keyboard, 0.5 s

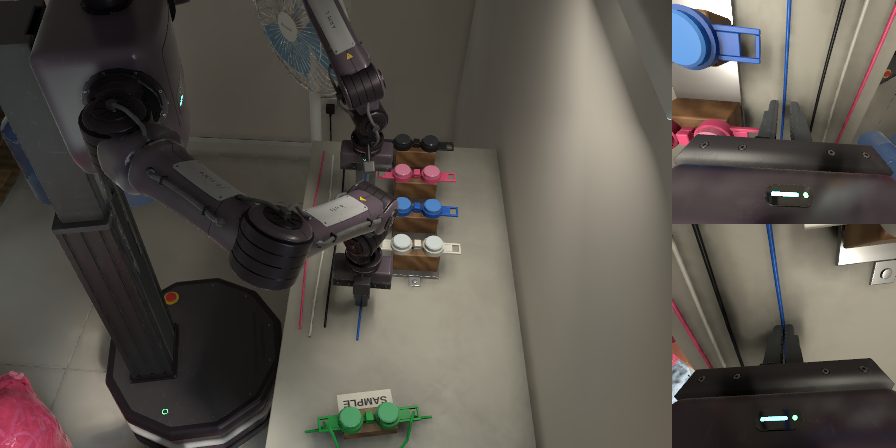R 46 1045 699, 0 100 0, 100 0 -9, 3. L 61 1005 979, 0 100 0, -100 0 9, 14. Base. Camera 1057, 0 76 65, 100 1 0

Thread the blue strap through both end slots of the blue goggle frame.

R> a2 r9 s40 x3
